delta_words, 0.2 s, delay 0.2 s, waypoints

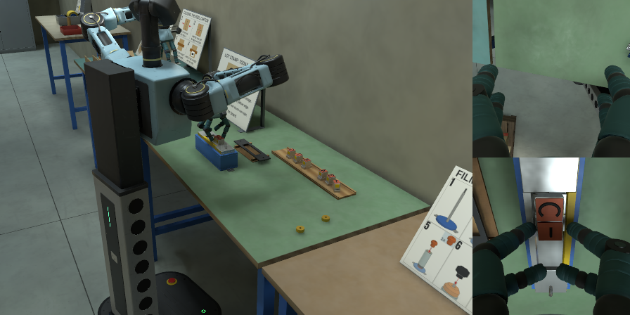R -82 728 1756, 1 100 0, -89 0 -46, 32, tips 19 -24 131, 19 24 131, -19 13 105, -19 -13 105. L -315 512 2120, 0 100 0, 63 0 -77, 112, tips 19 66 131, 19 -66 131, -19 -66 131, -19 66 131. Base. Camera 826, 0 42 91, 100 0 0

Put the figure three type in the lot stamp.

R right 5 up 26 near 3 cw 1 close 1t500500500i500500500m500500501r500500501 L right 0 tipaway 0 B500500500
